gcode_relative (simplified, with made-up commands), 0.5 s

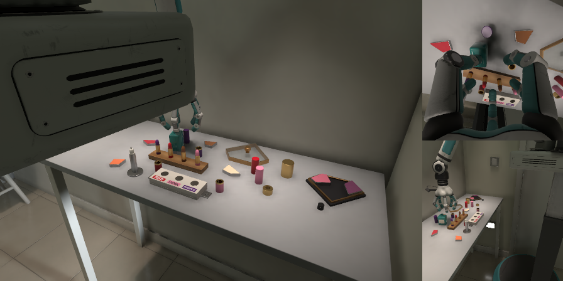R 536 309 105, 0 0 -100, -43 -90 1, 74, tips 0 -45 147, 43 -14 146, 27 37 147, -26 36 147, -42 -14 146. Base. Camera -13 -269 454, 68 57 -46, 63 -77 -1

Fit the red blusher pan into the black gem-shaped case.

G91 G1 X-27.2 Y112.4 Z-25.7 A0.0 B-0.2 C7.8 S73.8
